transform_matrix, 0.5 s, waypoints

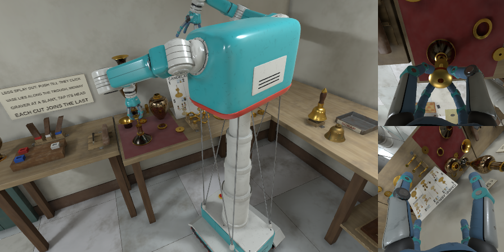R 444 -73 545, 31 16 -94, 93 -26 26, 126, tips 0 -73 123, 72 0 123, 0 72 123, -72 0 123. L 502 315 171, 0 0 -100, 43 -90 0, 37, tips 0 24 121, 25 0 122, 0 -26 122, -25 0 122. Base. Camera -555 665 735, 70 -47 -53, -60 -80 -9
right matrix: 0.202 0.929 0.309 0.444 0.952 -0.261 0.163 -0.073 0.232 0.262 -0.937 0.545; gripper: 0.126; thumb: 0.000 -0.073 0.123; index: 0.072 0.000 0.123; middle: 0.000 0.072 0.123; ring: -0.072 0.000 0.123
left matrix: 0.901 0.434 -0.003 0.502 0.434 -0.901 -0.001 0.315 -0.003 0.000 -1.000 0.171; gripper: 0.037; thumb: 0.000 0.024 0.121; index: 0.025 0.000 0.122; middle: 0.000 -0.026 0.122; ring: -0.025 0.000 0.122
base: 0.000 0.000 0.000

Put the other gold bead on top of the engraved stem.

left matrix: 0.901 0.434 -0.001 0.502 0.434 -0.901 -0.001 0.314 -0.001 0.000 -1.000 0.162; gripper: 0.022; thumb: 0.000 -0.005 0.103; index: -0.015 0.000 0.092; middle: 0.000 0.015 0.092; ring: 0.015 0.000 0.092
